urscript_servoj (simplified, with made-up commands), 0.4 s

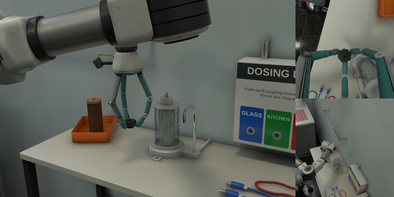R joints -35 106 42 115 -80 85 -129, 424 -342 128, 0 0 -100, 96 -28 0, 29, tips 0 -21 198, 18 11 199, -17 10 199. Torso joints 281. Base. Camera -349 -748 456, 87 39 -28, 40 -91 -3
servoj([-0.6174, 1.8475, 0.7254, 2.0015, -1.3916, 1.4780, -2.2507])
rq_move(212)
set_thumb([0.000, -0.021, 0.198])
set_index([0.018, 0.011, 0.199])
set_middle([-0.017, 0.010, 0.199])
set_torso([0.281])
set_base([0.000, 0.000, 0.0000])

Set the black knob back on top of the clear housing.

servoj([-0.5872, 1.9753, 0.7734, 1.6833, -1.2638, 1.5850, -2.5583])
rq_move(234)
set_thumb([0.000, -0.003, 0.193])
set_index([-0.003, -0.002, 0.190])
set_middle([0.006, -0.003, 0.189])
set_base([0.000, 0.000, -0.0001])
